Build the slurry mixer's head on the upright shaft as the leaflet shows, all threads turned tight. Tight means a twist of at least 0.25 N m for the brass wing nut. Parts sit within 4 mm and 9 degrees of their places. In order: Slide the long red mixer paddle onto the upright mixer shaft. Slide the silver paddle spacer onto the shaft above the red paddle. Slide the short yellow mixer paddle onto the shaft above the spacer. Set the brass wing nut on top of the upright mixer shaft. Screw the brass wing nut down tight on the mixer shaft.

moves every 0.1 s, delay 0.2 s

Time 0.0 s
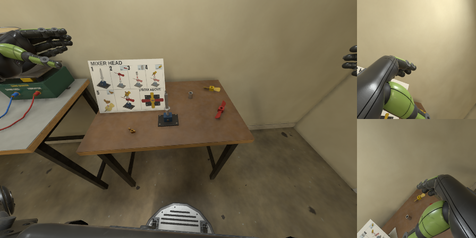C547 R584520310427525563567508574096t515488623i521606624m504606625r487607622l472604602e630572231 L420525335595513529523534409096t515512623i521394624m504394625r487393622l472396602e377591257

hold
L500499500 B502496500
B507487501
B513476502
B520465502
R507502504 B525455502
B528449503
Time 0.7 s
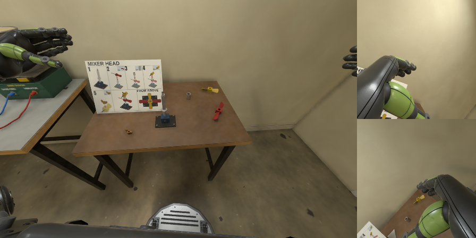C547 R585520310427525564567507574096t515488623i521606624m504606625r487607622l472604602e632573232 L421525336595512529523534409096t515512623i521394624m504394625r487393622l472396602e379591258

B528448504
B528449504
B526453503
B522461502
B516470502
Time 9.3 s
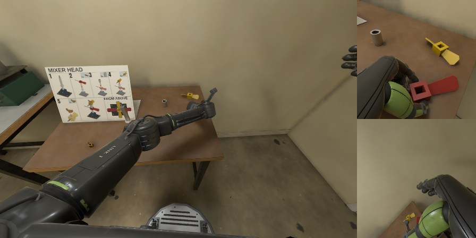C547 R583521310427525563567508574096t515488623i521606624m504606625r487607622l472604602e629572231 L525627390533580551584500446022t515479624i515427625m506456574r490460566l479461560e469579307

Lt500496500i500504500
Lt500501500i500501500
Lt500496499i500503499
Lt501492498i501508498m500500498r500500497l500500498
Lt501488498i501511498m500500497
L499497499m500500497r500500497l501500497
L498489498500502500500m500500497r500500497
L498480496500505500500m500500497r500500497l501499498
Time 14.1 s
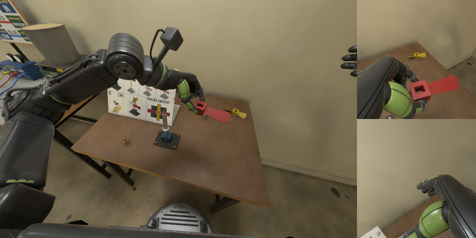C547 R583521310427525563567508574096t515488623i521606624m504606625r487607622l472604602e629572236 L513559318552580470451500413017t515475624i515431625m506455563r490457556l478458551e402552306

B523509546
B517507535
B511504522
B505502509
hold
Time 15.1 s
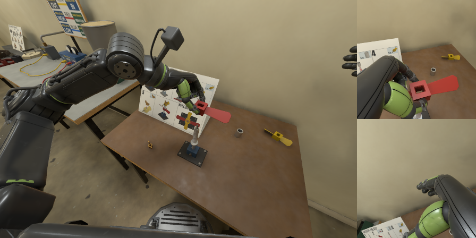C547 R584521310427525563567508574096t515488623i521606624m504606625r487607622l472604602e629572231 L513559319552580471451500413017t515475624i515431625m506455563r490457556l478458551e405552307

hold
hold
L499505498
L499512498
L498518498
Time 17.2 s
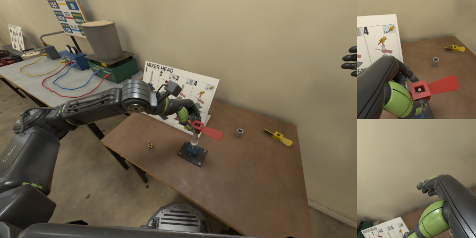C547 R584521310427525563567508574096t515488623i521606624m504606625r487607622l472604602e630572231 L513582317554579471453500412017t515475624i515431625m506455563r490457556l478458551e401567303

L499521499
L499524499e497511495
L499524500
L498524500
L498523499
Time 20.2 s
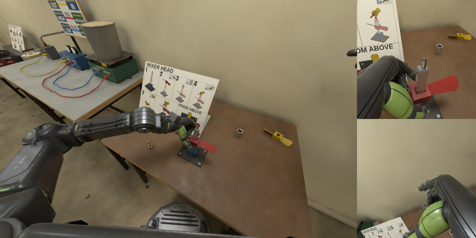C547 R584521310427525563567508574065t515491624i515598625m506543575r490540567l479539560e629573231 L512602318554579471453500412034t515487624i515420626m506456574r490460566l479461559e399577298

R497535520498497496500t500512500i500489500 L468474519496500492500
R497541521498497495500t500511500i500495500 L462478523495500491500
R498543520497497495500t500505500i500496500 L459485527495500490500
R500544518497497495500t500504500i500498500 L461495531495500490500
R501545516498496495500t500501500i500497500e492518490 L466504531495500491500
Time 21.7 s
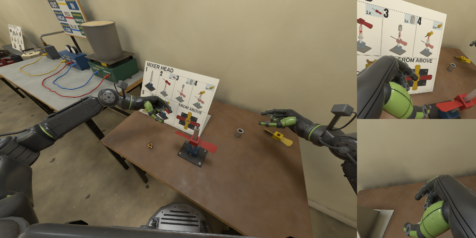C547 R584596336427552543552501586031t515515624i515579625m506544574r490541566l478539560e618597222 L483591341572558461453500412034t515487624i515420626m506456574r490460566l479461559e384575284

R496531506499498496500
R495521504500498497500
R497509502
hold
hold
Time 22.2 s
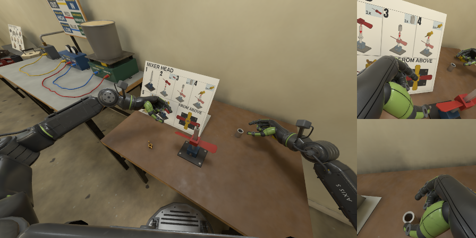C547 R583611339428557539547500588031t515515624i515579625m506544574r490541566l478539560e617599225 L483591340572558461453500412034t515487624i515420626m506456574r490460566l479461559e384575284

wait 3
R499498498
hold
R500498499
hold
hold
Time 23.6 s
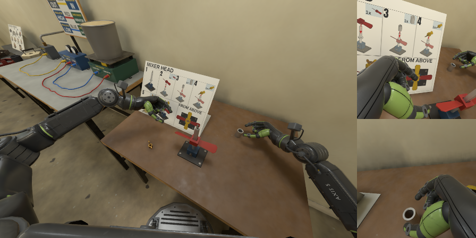C547 R580617341428557539548501588031t515515624i515579625m506544574r490541566l478539560e614603226 L483591341572558461453500412034t515487624i515420626m506456574r490460566l479461559e384575284

R496506501t500504500i500496500
Rt500504500i500496500
Ri500496500
Rt500504500i500496500
Rt500504500i500496500
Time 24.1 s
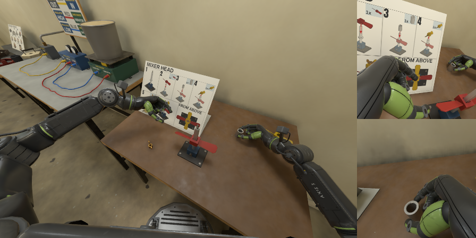C547 R577622342428557539548501588019t515523624i516571625m506543574r490541566l478539560e612605227 L483591341572558461453500412034t515487624i515420626m506456574r490460566l479461559e384575284

Rt499504500i499496500
R500498499t499501500i499496500
Rt500503499i500497499
Rt501507498i501493498m500500498r500500498l501500498
Rt502512497i502490497m500500497r500500497
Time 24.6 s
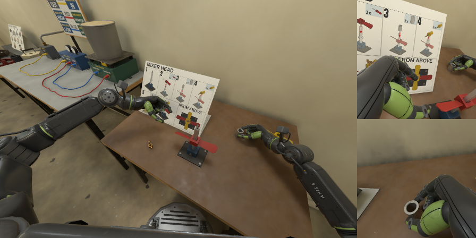C547 R577622342428558539548501588015t515526625i515568626m506543574r490541566l478539560e612605227 L483591341572558461453500412034t515487624i515420626m506456574r490460566l479461559e384575284

R499497499m500500497l501500497
R497489498500499500500i501490498m500500497r500500497
R495478497500496500500m500500497r500500497l501500497
R487466495501490500500m500500497r500500497e513484508
R479459493500485500500e515480513
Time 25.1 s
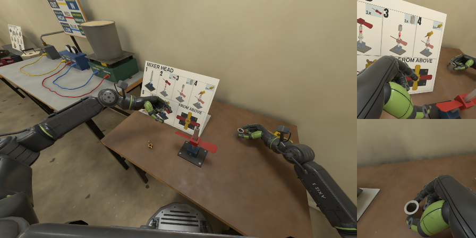C547 R576619342427557538546501589013t515528624i515567625m506544570r490540562l479539557e614603228 L483591340572558461453500412034t515487624i515420626m506456574r490460566l479461559e384575284

R473456491500483500500m500500497r500500497l500500498
R469457490500482500500
R467458489500482500500m500500497r499501497l500500498
R466459490500482500500
R464461490500481500500t500510497m500501498l500501499
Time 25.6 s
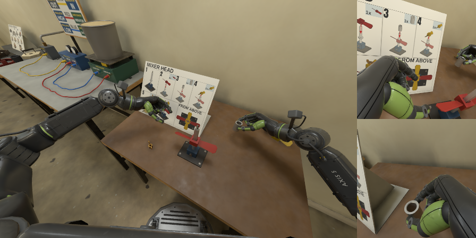C547 R563598337420558515519501598013t515528624i515567625m506544566r491540558l479539553e621593238 L483592340572558461453500412034t515487624i515420626m506456574r490460566l479461559e384575284

R461463489501481500500
R460465488500482501500i502489497m500501498r500501499l500501499
R459467487500482501500
R457470486500482500500
R455475484500482500500t502511498r500502499l500501499
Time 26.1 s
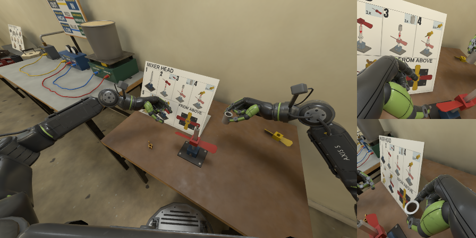C547 R542578329420558487484501599013t515528624i515567625m506545563r490541557l478541551e618590258 L483592340572558461453500412034t515487624i515420626m506456574r490460566l479461559e384575284

R455481483500482501500
R458486482500483500500
R467491485500487500500
R478495489500492501500
R489498493
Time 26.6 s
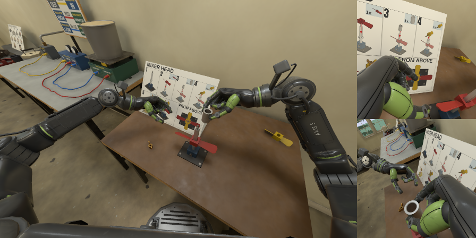C547 R519567319429558461453501588013t515527624i516567625m506545562r490543556l478542550e606589277 L483592340572558461453500412034t515487624i515420626m506456574r490460566l479461559e384575284

R498499497501499500500
hold
hold
hold
hold
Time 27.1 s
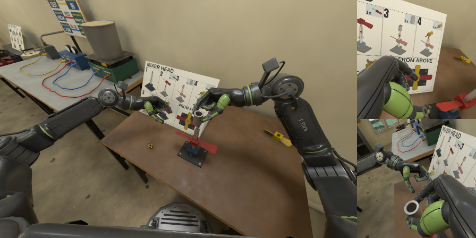C547 R515567317431558457448501585013t515527624i516567625m506545562r490543556l478542550e604590279 L483592340572558461453500412034t515487624i515420626m506456574r490460566l479461559e384575284

R502506498
R503513498499500500500
R502516498
R501516499
R501514499
R500511499
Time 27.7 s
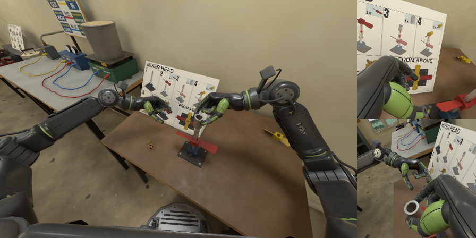C547 R515574317431558457448501585013t515527624i516567625m506545562r490543556l478542550e605593275 L483592340572558461453500412034t515487624i515420626m506456574r490460566l479461559e384575284

R500510498
R500511498
R500516499e498510493
R500521499e498512490
R500522499e499511489
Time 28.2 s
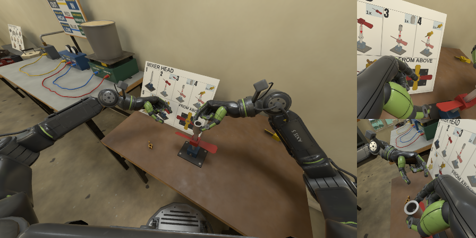C547 R516580317431558457448501585013t515528624i516567625m506545562r490543556l478542550e605597271 L483592340572558461453500412034t515487624i515420626m506456574r490460566l479461559e384575284

R500520499
R500516499
R500510499
R500505499
Rt501508498i500492498
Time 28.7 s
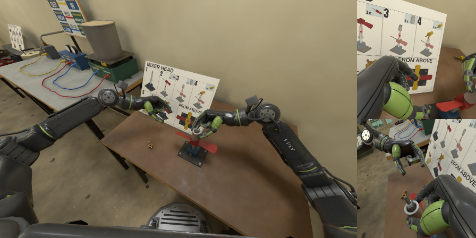C547 R515591317431558457448501585013t515527624i516567625m506545562r490543556l478542550e605601267 L483591340572558461453500412034t515487624i515420626m506456574r490460566l479461559e384575284

Rt500503499i500497499
Rt500499500i500501500
R500499499t500497500i501503500
Rt500495500i500505500
Rt500488500i500511500m500499505r500498504l501498502
Rt500491500i500509500m500498507l501498505
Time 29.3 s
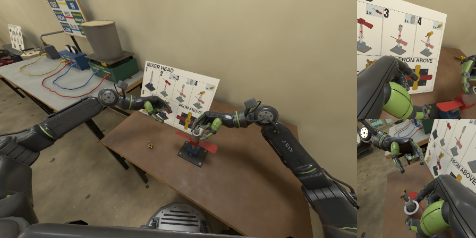C547 R515592317431558457448502585020t515523624i516571625m506545562r490543556l478542550e605601266 L483592340572558461453500412034t515487624i515420626m506456574r490460566l479461559e384575284

Ri500505500m500499509r500498507l500499504
Rm500500506r500500504l500499506
R502498499m500500504r500500504 Lt500495500i500505500
R509495502500502499500m500500502 L498500498501503501500
R519491506501504499500r500500502l500500502 L496502496503506504500t500495500i500505500
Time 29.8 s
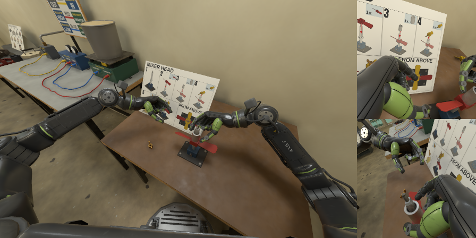C547 R516591317431558457448502585031t515515624i516579625m506543573r490541563l478539558e605601266 L483592340572558461453500412032t515486625i515421626m506456574r490460566l479461559e384575284

R533490507502509498500 L495503494504508507500i500504500
R546492507502514496500m500500501r500499501 L493504493506511508500t500493499i500508499m500500498r500500498l500500498
R551494505502516496500r500499501 L492504492507513509500t500498500i500503500m499500500r500500501l500501500
R552496504502516496500t500498500i499502500 L492505491507513509500t500501500i500498500m500500501r500500501l500500501
R552498504501516495500 L491506491508513509500
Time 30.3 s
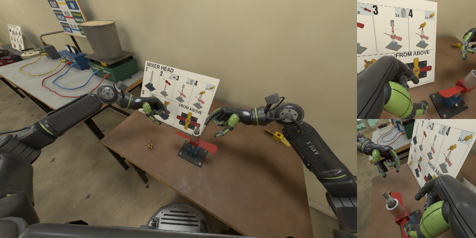C547 R535588322427563473466501594031t515515624i516579625m506543574r490540566l478539560e617593256 L479594337557569455438500422020t515478624i515430625m506456573r490460565l479461558e385574285

R551499503501517495500t500499500e519477464 L491506491508514508500e501493504
R552500503501518495500e516478463 L491506491509514508500e501494503
R552501502500517495500e511480465 L491506491509513508500e500498502
R553503502500517494500e506489470 L491506491509513507500e501497501
R552504502500517494500 L491507491510514506500
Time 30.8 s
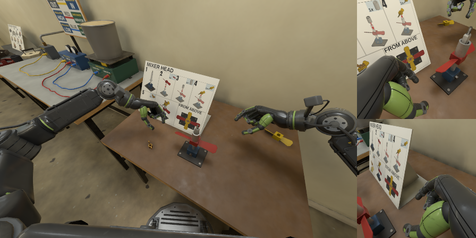C547 R564588325428569498498501600033t515513624i515580625m506543574r490540566l478539560e627581235 L473599333533584456420500440024t515480624i515426625m506456574r490460566l478461560e385572287

R552506502499518495500 L491509491510514506500
R551507503499518495500 L491509491510513505500
R550508503499517494500 L492509492511513505500
R549510503498517494500 L492510492511513504500
R549513504497518495500 L492511492511514504500
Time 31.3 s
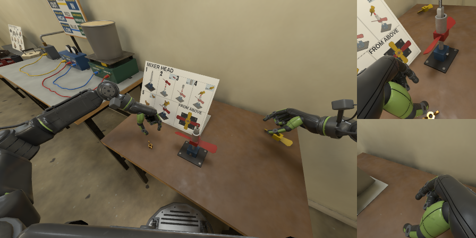C547 R593591328439576520531500595033t515513624i515580625m506543574r490540566l478539560e626584225 L468604329513594468407501463024t515480624i515426625m506456574r490460566l478461560e384571287

R549516505498518495500 L493512492511514503500
R546519505498518495500 L494512493511513502500
R544522507497518495500 L495513494512513502500
R539526508497518496500 L495513495511513501500
R532528509497516496500 L496512496510512501500
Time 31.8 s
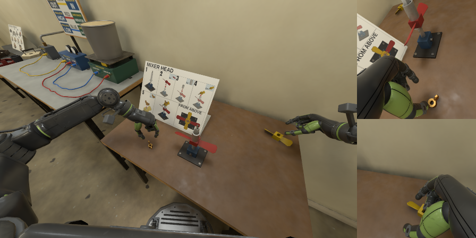C547 R620601333455582534561500579033t515513624i515580625m506543574r490540566l478539560e625584223 L464612326502599487401500488024t515480624i515426625m506456574r490460566l478461560e382573284

R519526509497513497500 L498510497508509500500
R507520507498509498500 L499507498505506500500
R501511503 L498503499503503500500
R499503500500502499500
hold
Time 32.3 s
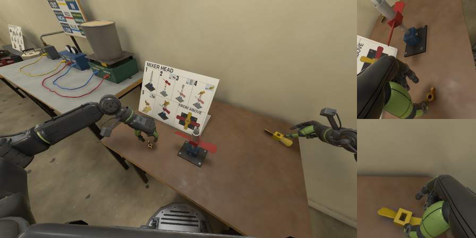C547 R631613337466586539576500566033t515513624i515580625m506543574r490540566l478539560e625585225 L463617325500600500400500504024t515480624i515426625m506456574r490460566l478461560e381574282

hold
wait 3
R498499500
hold
hold
hold
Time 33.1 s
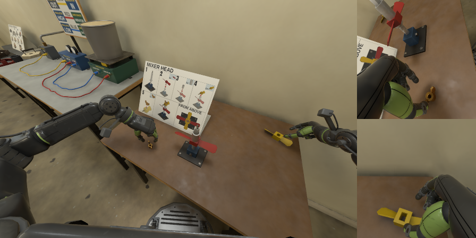C547 R630614337467586539576500565033t515513624i515580625m506543574r490540566l478539560e625585226 L463617325500600500400500503024t515480624i515426625m506456574r490460566l478461560e381574282

R497505500
R494512502
R492518504
R492521505t500505500i500495500
R494519505e494513504
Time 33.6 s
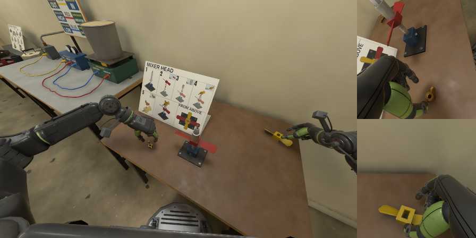C547 R628619338467586539576500565033t515513624i515580625m506543574r490540566l478539560e624587227 L463617325500600500400500503024t515480624i515426625m506456574r490460566l478461560e381574282

R496513504t500505500i500495500e494511504
R497506501t500504500i500495500
Rt500504500i500495500
Ri500495500
Rt500504500i500495500
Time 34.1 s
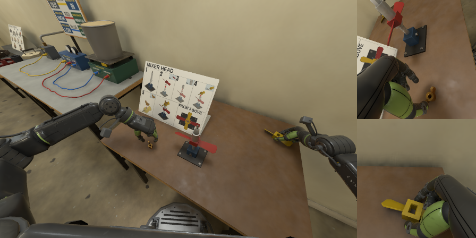C547 R627626340467586539576500565022t515520624i515573625m506543574r490540566l478539560e622592228 L463617325500600500400500503024t515480624i515426625m506456574r490460566l478461560e381574282

Rt500504500i500495500
Rt500504500i500495500
Rt500502499i501497499
Rt500506499i501493498m500500498r500500498l501501498
Rt501511498i502489497m500500497r500500497
Rm500500497r500500497l501501497
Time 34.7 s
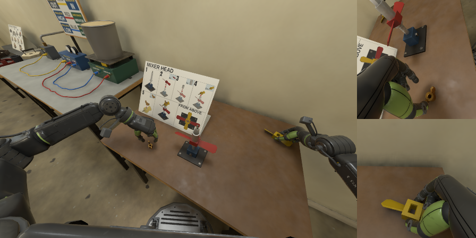C547 R627626340467586539576500565018t515523624i515569625m506543574r490540566l478539560e622592228 L463617325500600500400500503024t515480624i515426625m506456574r490460566l478461560e381574282

R499497500500499500500t501512498i501489498m500500497r500500497
R497489500500498500500m500500497r500500497l500500498
R494480500500495500500m500500497r500500497l500500498
R487471500500490500500m500500497r500500497l500500498
R481466501500485500500
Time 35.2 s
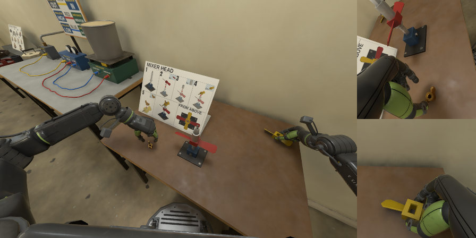C547 R626623340466586538575500567017t515524624i515568626m507543569r490540561l479540556e623589228 L463617325500600500400500503024t515480624i515426625m506456574r490460566l478461560e381574282

R477463501500483501500i502488497m500500497r500501497l500501498e509480505
R475462501501482501500
R473465500500481500500m500500497l500501498
R471465500500481500500m500501498r499501499l500501498
R469467499500481500500
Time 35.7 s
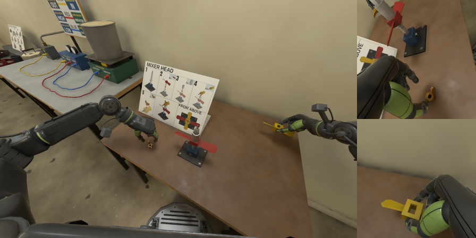C547 R614605340456586527552500586017t515524624i515568626m507543565r490541557l478541553e628577231 L463617325500600500400500503024t515480624i515426625m506456574r490460566l478461560e381574282

R468467498500481500500
R467469497500482501500m500501499r500502499
R466470497500482501500
R464472496500481501500
R463473495501481500500
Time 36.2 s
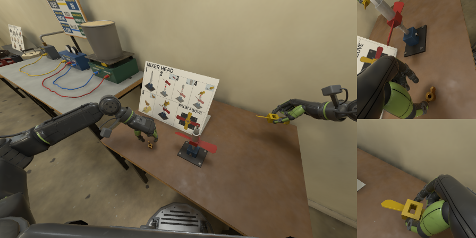C547 R597588339449586509519500598017t515524624i515568625m507545563r490543556l478542551e630571240 L463617325500600500400500503024t515480624i515426625m506456574r490460566l478461560e381574282

R462475494501482500500
R460476493500482500500
R459478492500481500500
R458481492500481501500
R457484490500482501500
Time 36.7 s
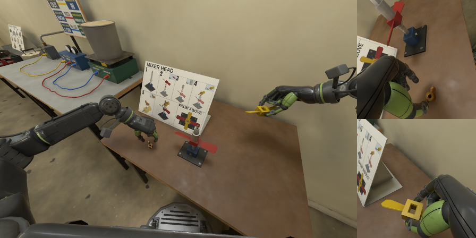C547 R576575335450586491483500599018t515524624i515568625m507545562r490543556l478542551e625575256 L463617325500600500400500503024t515480624i515426625m506456574r490460566l478461560e381574282

R457486489500482500500
R456489489500482500500
R455492488500482500500
R455495487500482500500
R455497487500482501500
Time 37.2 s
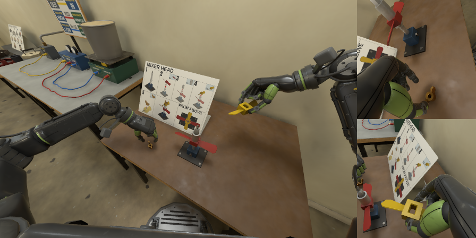C547 R552568329456586474450500586018t515524624i515568625m507545562r490543556l478542551e616576274 L463617325500600500400500503024t515480624i515426625m506456574r490460566l478461560e381574281

R454500487500481501500
R455502487500482500500
R455503487500482500500
R459503488500484500500
R468502490500488500500
